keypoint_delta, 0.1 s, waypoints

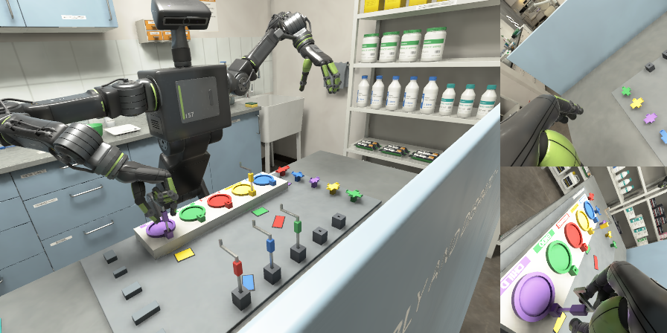R -215 324 521, 28 91 -29, 76 -2 65, 12, tips 15 28 124, 15 66 126, 6 44 72, -10 40 65, -21 39 59. L 210 123 919, 0 100 0, -67 0 75, 96, tips 15 12 123, 21 -106 124, 4 -106 125, -13 -107 122, -28 -104 102. Base. Camera 423, -2 39 92, 100 6 0

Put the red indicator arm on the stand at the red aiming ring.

R492473508496500498503500504t500498500i500502500m500500501r500500500l501500500 L500500500500500500500500501 B500500500
